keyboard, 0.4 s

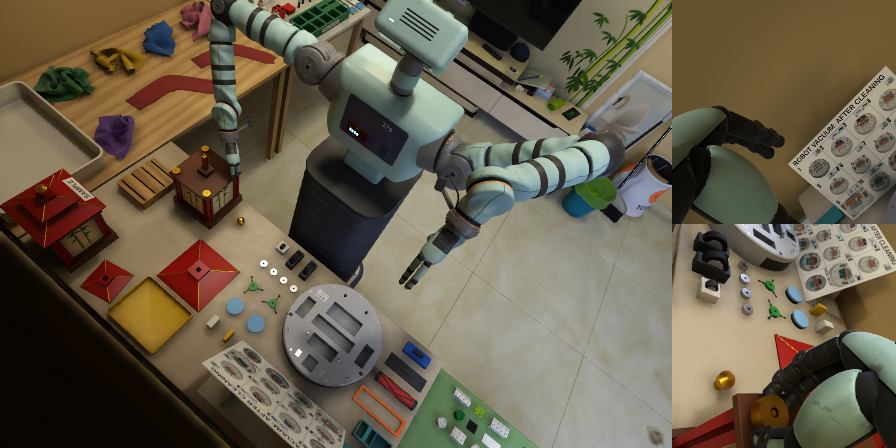R -102 1128 826, 0 100 0, 22 0 -98, 17, tips 11 23 104, 20 53 105, 5 52 104. L 320 679 324, -1 100 0, 60 1 80, 81, tips 13 10 103, 18 -89 104, 3 -90 105. Base. Camera 1320, 19 85 50, 98 -22 0

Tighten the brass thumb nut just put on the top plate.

R> w1 e33 x15 thumb 1 1 0
